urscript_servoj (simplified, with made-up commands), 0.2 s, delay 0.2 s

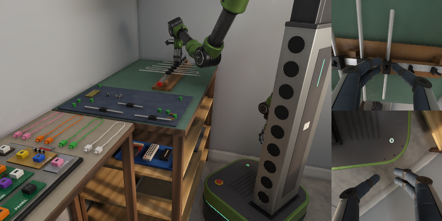R joints 0 -22 57 0 -69 0, 102 -221 415, 12 0 -99, 99 0 12, 30, tips 0 -24 146, 12 23 147, -12 23 147. L joints -10 24 91 26 -86 141, 621 72 866, -2 1 -100, 58 -81 -2, 24, tips 0 21 146, 12 -20 147, -12 -20 147. Torso joints 566. Base. Camera -591 1076 1260, 73 -54 -42, -60 -80 0
right: servoj([0.0070, -0.3785, 0.9990, -0.0055, -1.1958, -0.0066])
right: rq_move(194)
right: set_thumb([0.000, -0.024, 0.146])
right: set_index([0.012, 0.023, 0.147])
right: set_middle([-0.012, 0.023, 0.147])
left: servoj([-0.1809, 0.4141, 1.5965, 0.4623, -1.4969, 2.4668])
left: rq_move(207)
left: set_thumb([0.000, 0.021, 0.146])
left: set_index([0.012, -0.020, 0.147])
left: set_middle([-0.012, -0.020, 0.147])
set_torso([0.566])
set_base([0.000, 0.000, 0.0000])

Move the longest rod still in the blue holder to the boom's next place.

left: servoj([-0.1802, 0.4419, 1.6509, 0.4620, -1.5670, 2.5013])
left: set_thumb([0.000, 0.020, 0.145])
